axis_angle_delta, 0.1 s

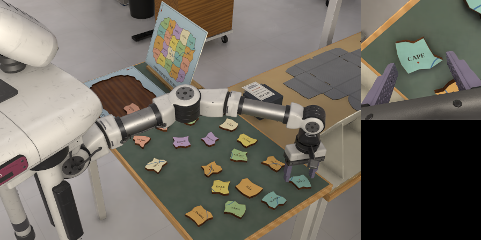R 753 -449 29, 0 0 -100, -78 62 0, 73. Base. Camera -172 -760 973, 59 51 -62, 65 -76 -1

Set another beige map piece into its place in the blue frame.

position: 0.0 0.0 -0.5
base: 0.0 0.0 0.0
